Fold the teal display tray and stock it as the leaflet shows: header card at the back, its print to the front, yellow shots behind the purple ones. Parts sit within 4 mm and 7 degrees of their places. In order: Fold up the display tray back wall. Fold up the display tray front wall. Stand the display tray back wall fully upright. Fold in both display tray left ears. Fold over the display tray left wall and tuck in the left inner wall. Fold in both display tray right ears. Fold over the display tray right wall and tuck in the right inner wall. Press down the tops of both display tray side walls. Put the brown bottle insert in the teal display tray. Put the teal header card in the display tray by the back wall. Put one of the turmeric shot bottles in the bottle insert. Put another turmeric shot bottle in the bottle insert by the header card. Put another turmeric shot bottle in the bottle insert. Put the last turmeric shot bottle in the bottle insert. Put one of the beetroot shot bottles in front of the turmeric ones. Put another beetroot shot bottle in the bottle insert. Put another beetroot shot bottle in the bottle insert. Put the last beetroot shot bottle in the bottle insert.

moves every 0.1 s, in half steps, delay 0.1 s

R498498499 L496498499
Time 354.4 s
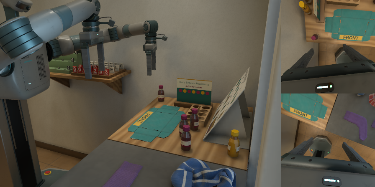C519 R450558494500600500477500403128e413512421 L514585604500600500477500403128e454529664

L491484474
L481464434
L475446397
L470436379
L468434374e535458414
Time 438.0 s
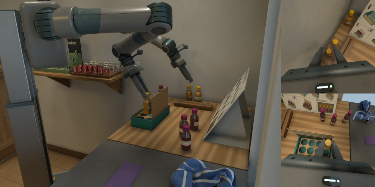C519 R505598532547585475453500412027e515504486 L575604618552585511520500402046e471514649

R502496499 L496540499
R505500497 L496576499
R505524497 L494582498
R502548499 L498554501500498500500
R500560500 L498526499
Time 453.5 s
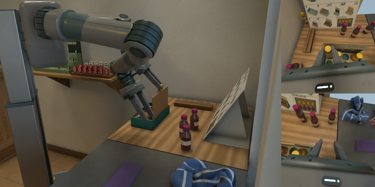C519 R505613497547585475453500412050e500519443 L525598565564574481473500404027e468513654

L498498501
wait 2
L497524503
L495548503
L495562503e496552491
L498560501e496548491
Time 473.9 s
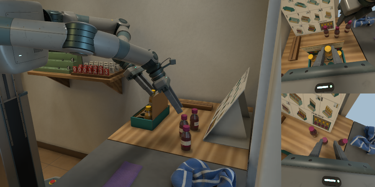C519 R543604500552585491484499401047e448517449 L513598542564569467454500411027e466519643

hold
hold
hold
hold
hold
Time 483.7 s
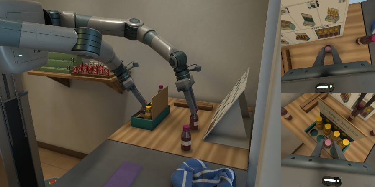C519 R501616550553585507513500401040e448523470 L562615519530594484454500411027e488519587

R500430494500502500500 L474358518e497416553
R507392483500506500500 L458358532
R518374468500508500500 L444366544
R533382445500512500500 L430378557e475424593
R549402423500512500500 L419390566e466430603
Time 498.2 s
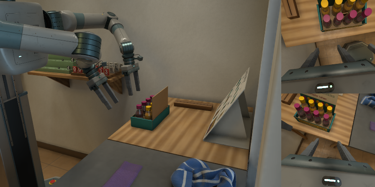C519 R461612541551585486473500404080e448527473 L487612589513599493453500412080e446508663

hold
hold
hold
hold
hold
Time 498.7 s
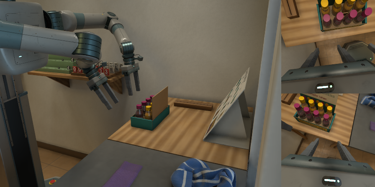C519 R461612541551585486473500404080e448527473 L487612589512599493453500412080e446508663

hold
hold
hold
hold
hold
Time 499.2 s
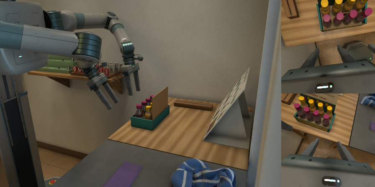C519 R461613541551585486473500404080e448527473 L487612589512599494453500412080e446508663

hold
hold
hold
hold
hold
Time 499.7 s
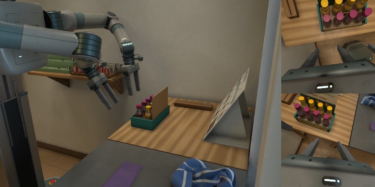C519 R461613541551585486473500404080e448527473 L487612589512599494453500412080e446508663

done
